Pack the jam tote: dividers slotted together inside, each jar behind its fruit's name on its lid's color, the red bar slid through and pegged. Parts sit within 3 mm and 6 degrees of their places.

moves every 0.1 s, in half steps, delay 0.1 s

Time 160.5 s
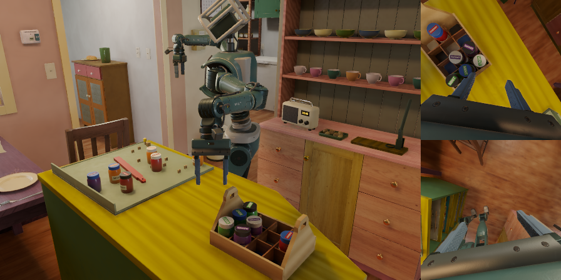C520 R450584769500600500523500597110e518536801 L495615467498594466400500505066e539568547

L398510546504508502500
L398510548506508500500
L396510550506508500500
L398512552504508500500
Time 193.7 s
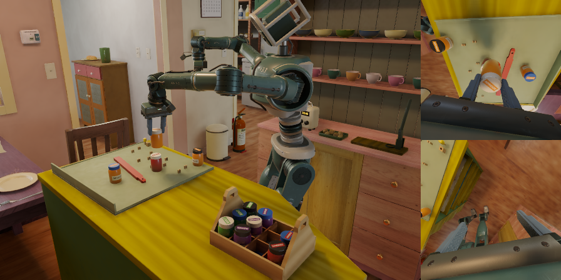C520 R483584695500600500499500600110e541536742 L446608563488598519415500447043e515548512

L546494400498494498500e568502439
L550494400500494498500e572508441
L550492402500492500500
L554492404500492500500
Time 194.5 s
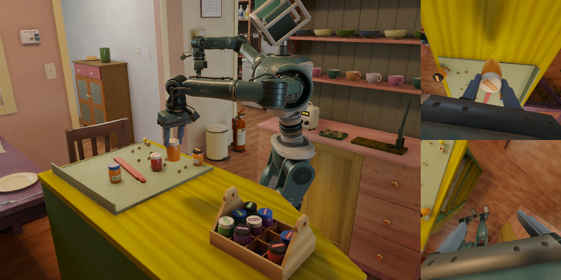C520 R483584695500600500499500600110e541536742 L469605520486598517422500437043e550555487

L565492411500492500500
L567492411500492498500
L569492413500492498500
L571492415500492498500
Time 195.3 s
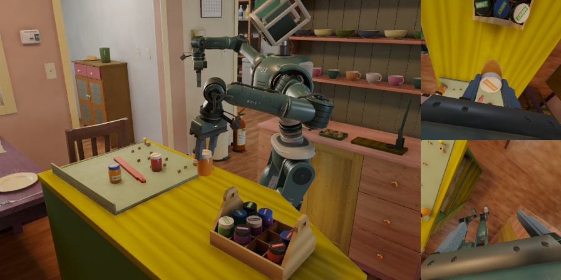C520 R483584695500600500499500600110e541536742 L498601484484597516429500429043e580569484

L577494423500494498500
L579494425500494498500
L581494427500492500500e546514510
L581500427498492500500e548498510
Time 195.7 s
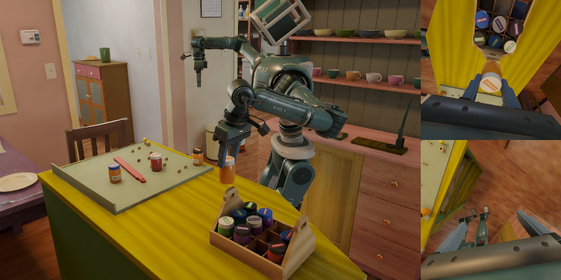C520 R483584695500600500499500600110e541536742 L514600468483597515433500426043e589575486

L581508427498492498500e548486510
L575524431500494498500e544480510
L570542435500494500500e545490514
L558564448498494500500
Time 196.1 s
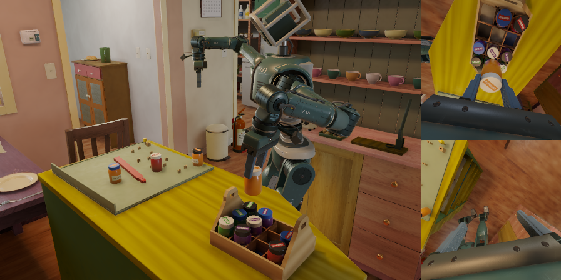C520 R483584695500600500499500600110e541536741 L530603454483598514437500423043e599572488

L545582460
L525586477500498500500
L512574490500498500500
L504550496
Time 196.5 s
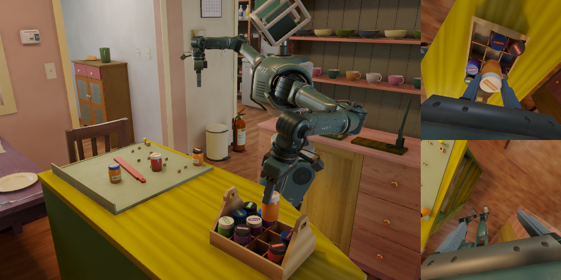C520 R483584695500600500499500600110e541536741 L538618447483598514439500421043e603573490

L502530498
L500516500
hold
hold
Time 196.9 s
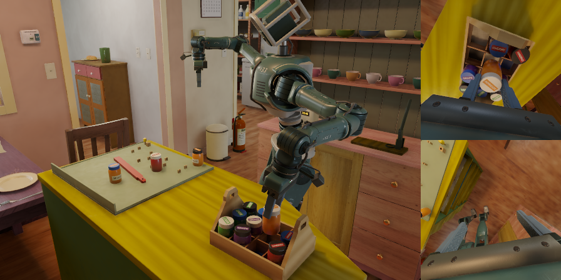C520 R483584695500600500499500600110e541536741 L539626446482598513439500421043e603574490

hold
L500506502
L502516502e502508502
L502528502502500502500e500514502
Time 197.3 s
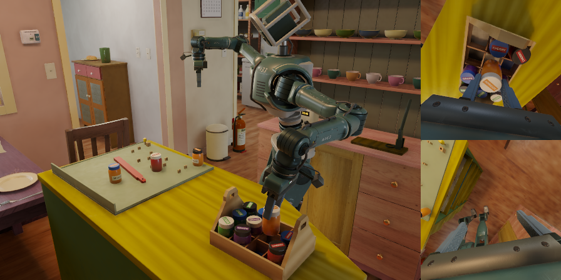C520 R483584695500600500499500600110e541536741 L539627446483598513439500421043e603574490

L500536500
L500540500
L500540500
L500536500
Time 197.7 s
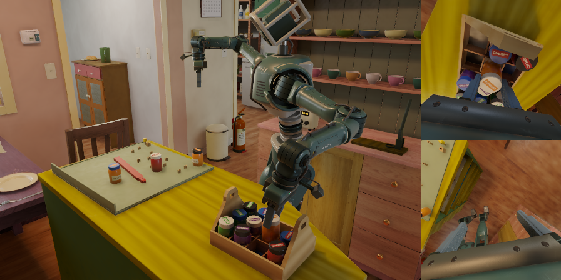C520 R483584695500600500499500600110e541536742 L539636446482597514439500421043e603576490

L500532500
L500524500
L500516500500500500510
L500506500500500500509
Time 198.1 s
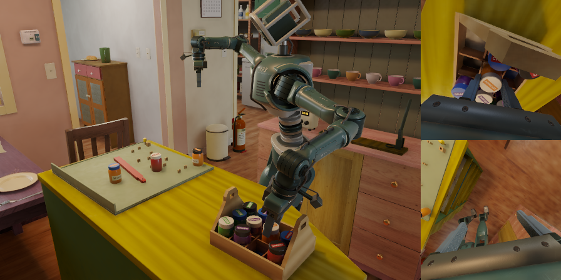C520 R483584695500600500499500600110e541536742 L539641446482597514439500421043e603577490

hold
L500500500
hold
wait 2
L500488500
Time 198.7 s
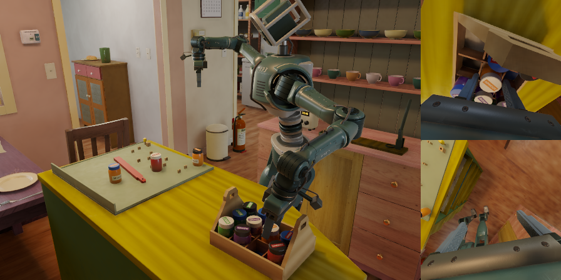C520 R483584695500600500499500600110e541536742 L539641446482597514439500421052e602577490

L500476500500500500514
L500454502
L496432504500502500500
L485414515500508500500e498494498
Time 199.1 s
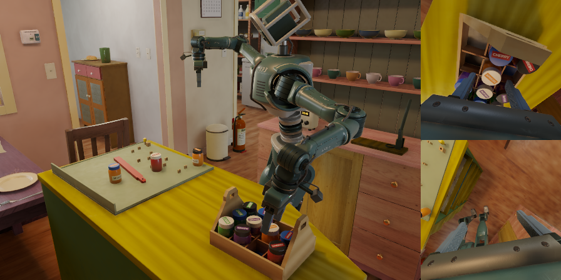C520 R483584695500600500499500600110e541536742 L539632447482597514439500421066e603575490

L469408529498516498500
L448422546498526498500
L434446559498534496500
L424472567498536496500
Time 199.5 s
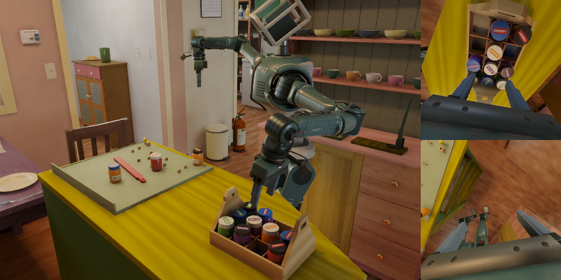C520 R483584695500600500499500600110e541536742 L529616455486598515426500433066e599572488

L419488571496538498500
L419500573496538498500
L421504573496540498500
L423506575498540498500
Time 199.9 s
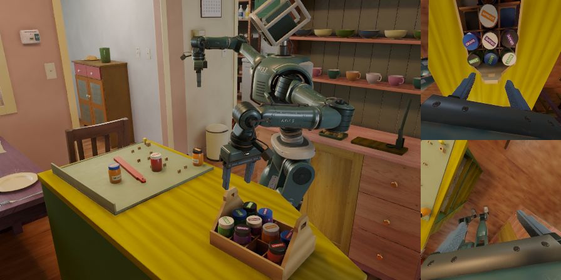C520 R483584695500600500499500600110e541536742 L513615470492599515410500455066e588569485

L423504575498538498500
L423506577496538500500
L423506579496540500500
L427506581496540500500
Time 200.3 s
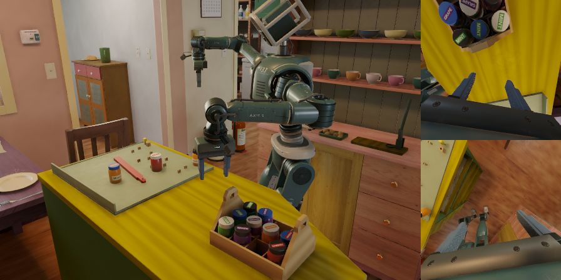C520 R483584695500600500499500600110e541536741 L497616486497599514402500482066e573565483

L429504583496538500500
L431504583496538500500
L431504583496538500500e417480517
L433506587496538502500e417480521
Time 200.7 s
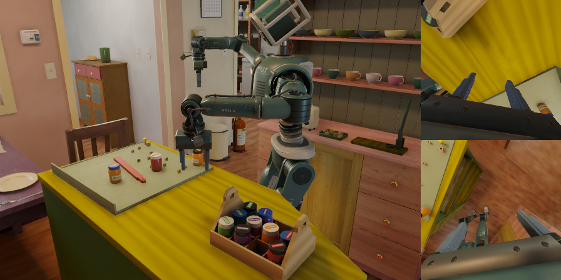C520 R483584695500600500499500600110e541536742 L482617504501599511401500511066e556561485

L435506587496538502500e417482527
L439506588496538502500e415484533
L439504588496538502500e415486539
L441504592496540502500
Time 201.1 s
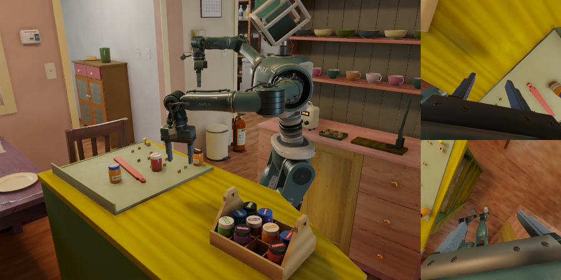C520 R483584695500600500499500600110e541536741 L469619522503600507407500537066e538558492

L443506592496540502500
L446506594498538502500
L448506594498538502500
L450504598498538504500
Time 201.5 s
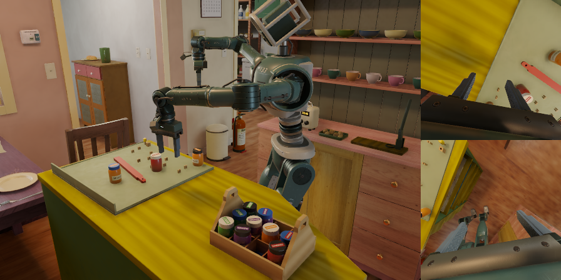C520 R483584695500600500499500600110e541536741 L459620539503600505419500559066e526557500

L450504600496538504500e433498571
L452506600496538504500e439498574
L454510598498538504500e443500578
L456520596498534504500
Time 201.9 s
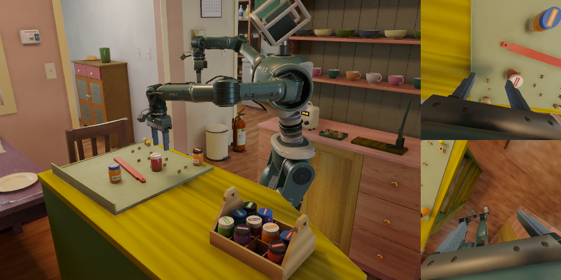C520 R483584695500600500499500600110e541536741 L449621559502600501439500579066e511557515

L457530592498530502500
L467546573500520502500
L478554549500510502500
L489546522500504502500
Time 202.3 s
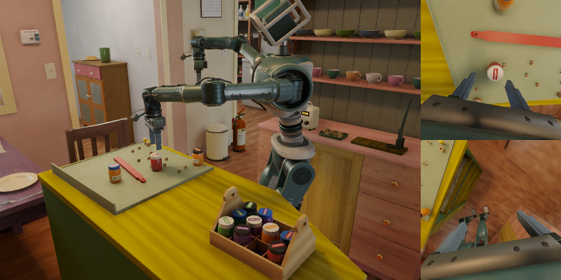C520 R483584695500600500499500600110e541536742 L441628576501600500454500589066e501561531

L496530508
L500514500
hold
L500502498
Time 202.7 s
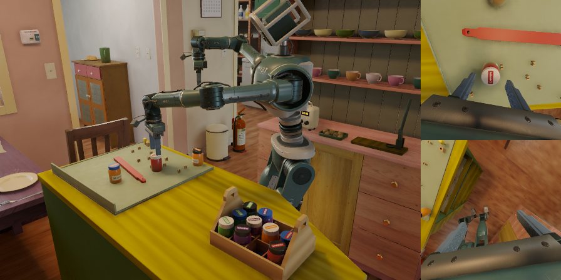C520 R483584695500600500499500600110e541536741 L440634578500600500456500590066e500565535

hold
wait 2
L500506500
L498514500
L498524500
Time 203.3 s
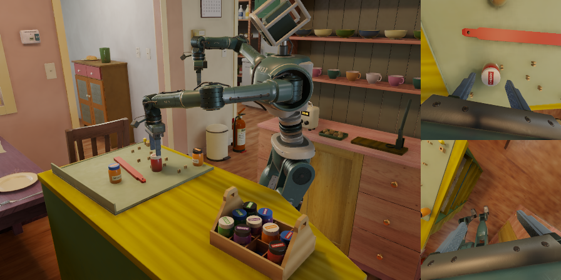C520 R483584695500600500499500600110e541536742 L440635578500600500455500589066e500566535

L500528500500500500490
L502526500
L500520500
hold
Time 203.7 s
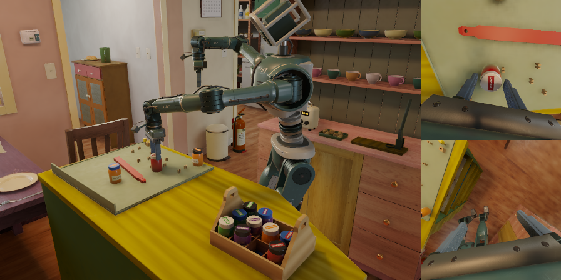C520 R483584695500600500499500600110e541536742 L440640578500600500455500589056e500569536

hold
hold
L500500500500500500477
hold
hold
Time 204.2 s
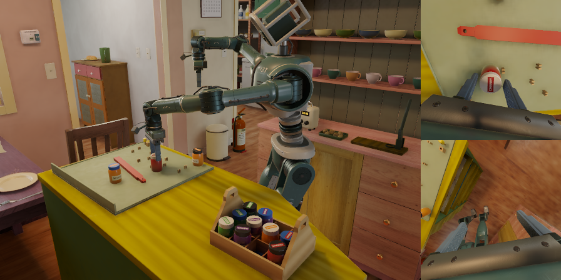C520 R483584695500600500499500600110e541536742 L440641578500600500455500589047e500569536

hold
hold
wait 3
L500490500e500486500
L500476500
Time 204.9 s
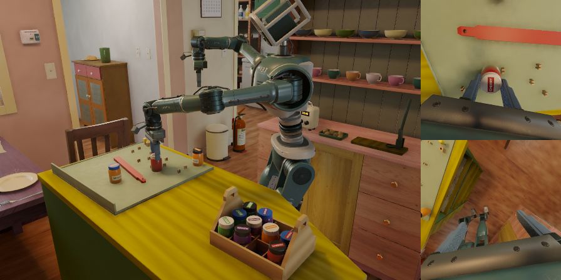C520 R483584695500600500499500600110e541536742 L440640578500600500455500589042e500568536

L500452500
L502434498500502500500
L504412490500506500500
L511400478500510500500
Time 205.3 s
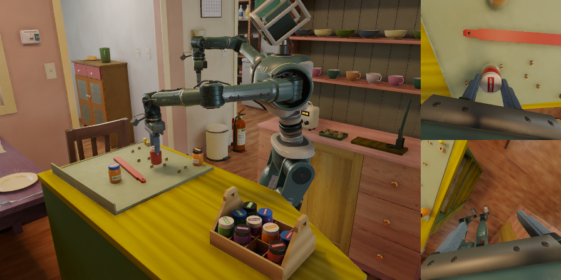C520 R483584695500600500499500600110e541536742 L440630578500600500456500590043e500564535

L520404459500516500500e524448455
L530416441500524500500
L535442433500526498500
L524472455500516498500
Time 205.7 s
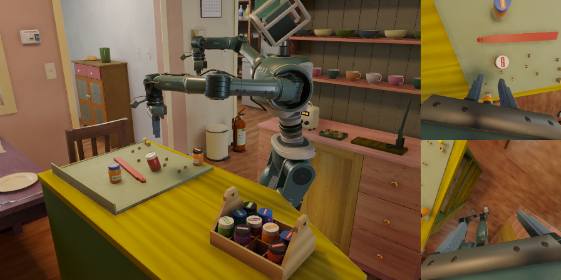C520 R483584695500600500499500600110e541536741 L446610567499600500471499596033e507553522

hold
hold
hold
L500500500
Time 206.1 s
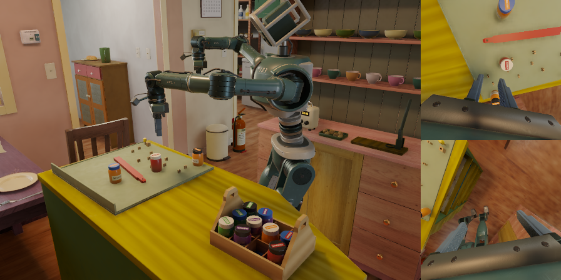C520 R483584695500600500499500600110e541536741 L447609565500600500473500596033e508553520

L500500500
L496504508500502500500
L491508518500504500500
L481520533500512500500
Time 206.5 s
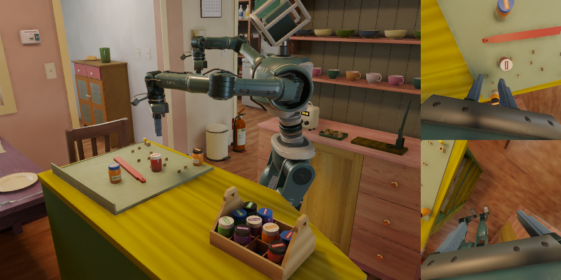C520 R483584695500600500499500600110e541536741 L447610565500600500474500597033e508553521

L476534543500520500533
L474560549500528500500
L476578545500534500500
L483584531500532500500
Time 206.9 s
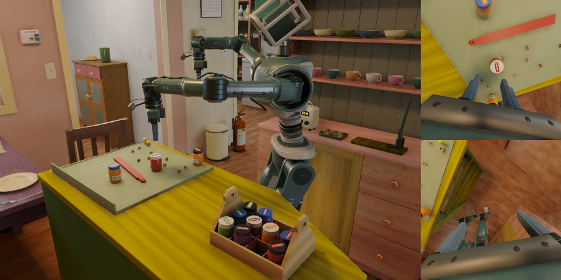C520 R483584695500600500499500600110e541536741 L442619574500600500490500599048e503557529

L491574516500526502500
L496554504500516502500e496520506
L500534502
L500516500
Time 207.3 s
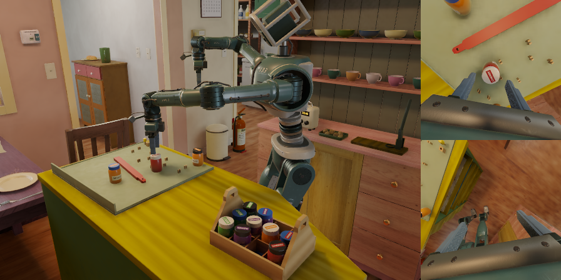C520 R483584695500600500499500600110e541536741 L440633577500600500506500600066e500565534

L500508500500500500500
hold
hold
hold
L500506500
